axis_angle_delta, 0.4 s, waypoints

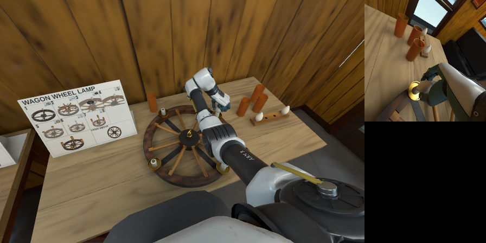R 529 -408 910, 4 -1 -100, -51 -86 -1, 26, tips 12 25 124, 24 66 125, 6 66 125, -10 43 56, -22 42 51. Base. Camera 69 -29 1503, 58 -21 -78, -34 -94 0

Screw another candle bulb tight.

position: 0.0 -0.1 0.0; rotation: -0.01 0.02 1.00 15.1; gripper: 3.3; thumb: -0.1 -0.4 0.0; index: 0.0 0.4 0.0; middle: 0.0 0.4 0.0; ring: 0.0 0.0 0.0; little: 0.1 0.0 0.0
base: 0.0 0.0 0.0
